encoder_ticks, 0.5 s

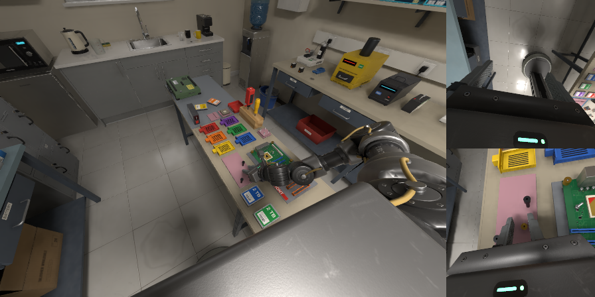R joints 54 62 -115 122 21 -47 -107, 450 -303 50, 68 18 -71, 25 -97 -1, 29. L joints -30 139 34 103 -73 38 136, 477 416 438, 0 0 -100, 0 -100 0, 110. Torso joints 873. Base. Camera 121 -30 704, 59 -25 -77, -39 -92 0
2659,2756,743,3436,2289,1508,831,29,1707,3628,2438,3217,1220,2481,3595,110,873,0,0,2048

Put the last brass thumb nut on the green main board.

2913,2665,725,3415,1612,1585,1418,29,1706,3628,2438,3218,1221,2480,3596,110,874,0,0,2048
